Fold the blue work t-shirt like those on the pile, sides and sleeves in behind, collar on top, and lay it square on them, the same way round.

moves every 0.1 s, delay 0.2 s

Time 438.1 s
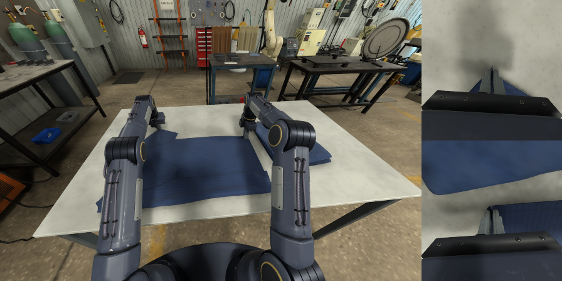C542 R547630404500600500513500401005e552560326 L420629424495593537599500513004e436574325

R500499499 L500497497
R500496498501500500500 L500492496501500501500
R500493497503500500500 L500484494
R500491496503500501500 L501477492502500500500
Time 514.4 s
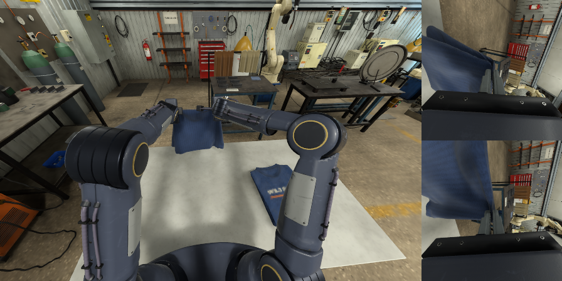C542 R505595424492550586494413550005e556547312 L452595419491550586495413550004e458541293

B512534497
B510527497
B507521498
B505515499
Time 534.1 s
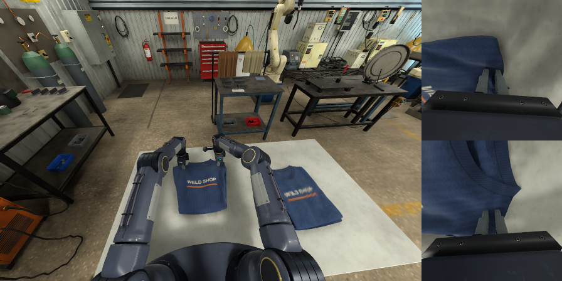C542 R512697408501600498490502599012e544607345 L452697402500600497490503599013e445601334

R501502496500500500495 L500502495
hold
hold
L500502498500500500490
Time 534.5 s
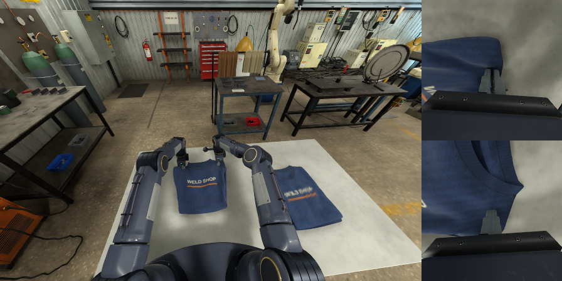C542 R512697407500600498490503599000e545606345 L452697401500600498489503599005e445600334

hold
hold
hold
hold
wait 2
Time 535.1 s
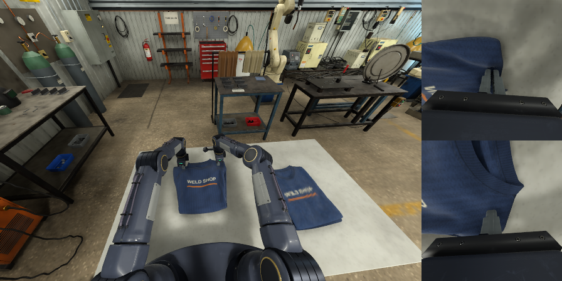C542 R512697407500600498490502599000e545606345 L452697401500600497489503599003e445600334

hold
R500496499
R500490500500500500516
R500489501
R499491503500500500533
R499494505497500500500
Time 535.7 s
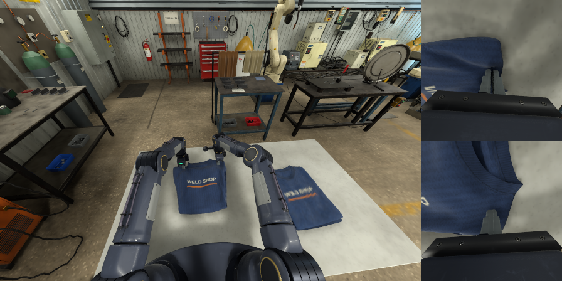C542 R512695407500600498490502599000e545605345 L452697401500600497489503599003e445600334

R499498504494500499500
R500502501495500499500
R500504499
R501506499
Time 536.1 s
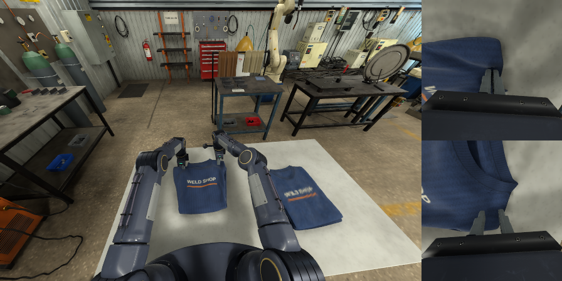C542 R511693409501600492490508599033e541610345 L452697401500600497489503599003e445599334

R500507499
R500507499
R500506499
R500504499
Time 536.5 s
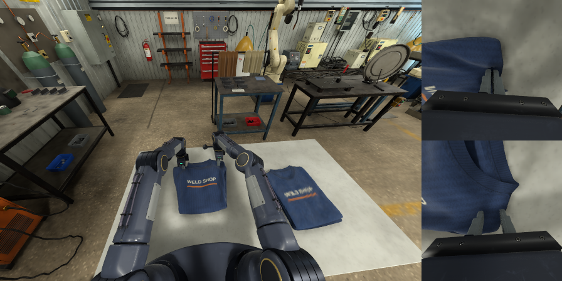C542 R511697409501600491490509599033e538614345 L452697401500600497489503599003e445599334

R500503498
hold
R500502498500500500495
hold
R500502497500500501490
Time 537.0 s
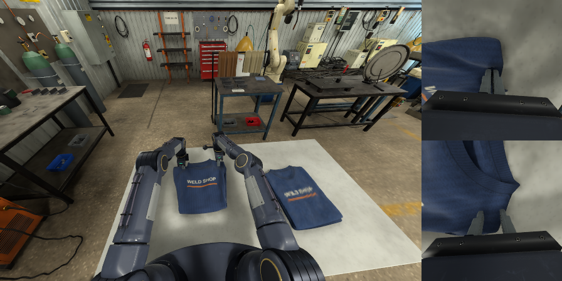C542 R512697410501600491490509599033e538615345 L452697401500600498489503599003e445600334

R500502496
R500503496501500500497
R501503496
R501502496500500500495
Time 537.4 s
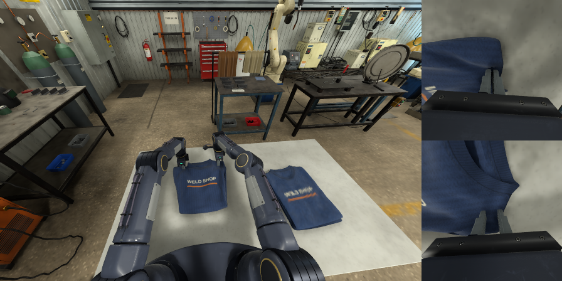C542 R511697409501600491490509599021e539614345 L452697401500600497489503599003e445600334

hold
R501503496500500500496
hold
R501503496500500500494
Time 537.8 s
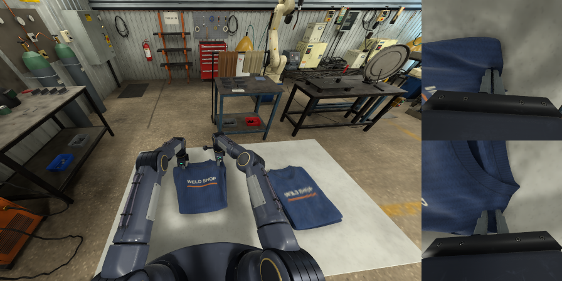C542 R512697408501600491490509599016e539613345 L452697401500600497489503599003e445600334

R500503495500500500494
R501503495
hold
hold
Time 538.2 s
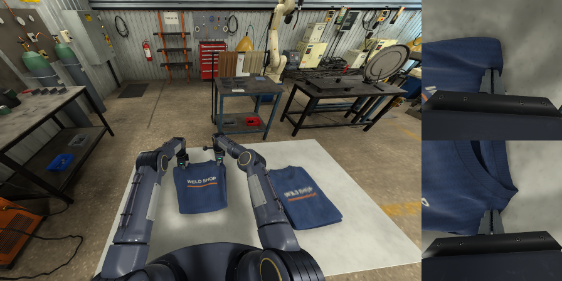C542 R512697407501600492490509599005e541611345 L452697401500600497489503599003e445600334

hold
R500500497501500501500 L500499497
R500496495502500501500e511492500 L501495496501500500500
R501489494503500500500e514485499 L501489495502500500500
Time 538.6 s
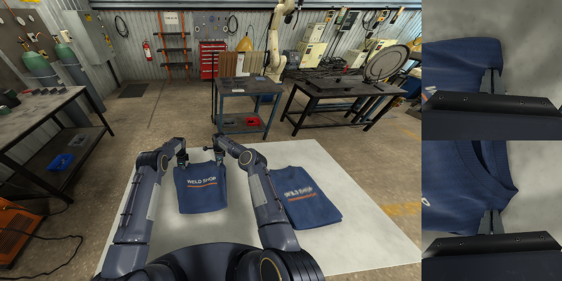C542 R512697407501600492490508599005e541611345 L452697401500600497489503599003e445600334

R501483493504500500500 L501482494503500500500
R501478491504500501500 L500477491503500501500
R501476489505500501500 L500476489503500501500
R502473486506500501500 L502474486504501500500
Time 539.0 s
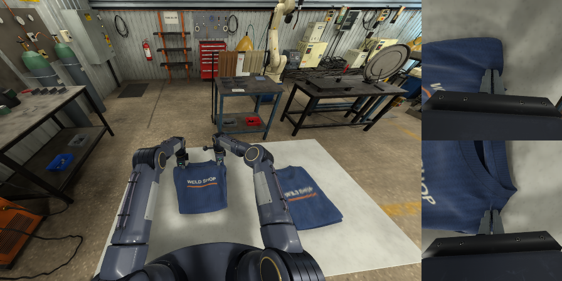C542 R512692405501600496490504599004e549601344 L452692399500600501489499599003e445589331

R502474482506500501495 L502474483505501500500
R502474480506500501500 L502474481505500501500
R502475479506500500500 L501475479505500501500
R502476478506500500500 L502477479505500501500
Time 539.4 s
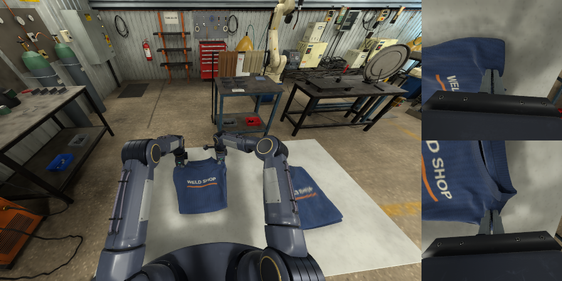C542 R512683400499600504490496599004e554588341 L453683394500600506490494599003e445577327

R502477478506500501500 L502478479505500500500
R502477478506500501500 L502477477505500500500
R502478478505500501500 L502478477505500501500e498474478
R502477477505500500500 L503477477505500501500
